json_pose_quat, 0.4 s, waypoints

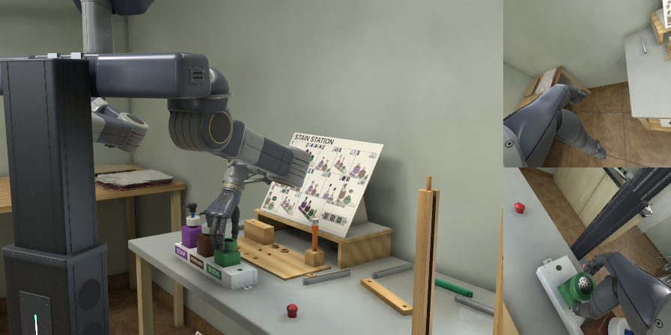R 429 -76 104, 0 0 -100, -100 4 0, 64, tips 16 7 124, 24 85 125, 7 86 126, -10 43 59, -22 40 53. L 544 458 328, 0 0 -100, -100 0 0, 96, tips 15 12 123, 21 -106 124, 4 -106 125, -13 -107 122, -28 -104 102. Base. Camera -867 -786 564, 89 43 -17, 44 -90 0
{"right": {"position": [0.429, -0.076, 0.104], "rotation": [0.001, 0.691, -0.722, 0.002], "gripper": 0.064, "thumb": [0.016, 0.007, 0.124], "index": [0.024, 0.085, 0.125], "middle": [0.007, 0.086, 0.126], "ring": [-0.010, 0.043, 0.059], "little": [-0.022, 0.040, 0.053]}, "left": {"position": [0.544, 0.458, 0.328], "rotation": [0.000, -0.707, 0.707, -0.001], "gripper": 0.096, "thumb": [0.015, 0.012, 0.123], "index": [0.021, -0.106, 0.124], "middle": [0.004, -0.106, 0.125], "ring": [-0.013, -0.107, 0.122], "little": [-0.028, -0.104, 0.102]}, "base": [0.000, 0.000, 0.000]}

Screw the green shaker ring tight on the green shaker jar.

{"right": {"position": [0.429, -0.076, 0.105], "rotation": [0.001, 0.751, -0.661, 0.001], "thumb": [0.015, 0.007, 0.124], "index": [0.024, 0.086, 0.125], "ring": [-0.010, 0.040, 0.064], "little": [-0.022, 0.039, 0.058]}, "left": {"position": [0.542, 0.458, 0.328]}}
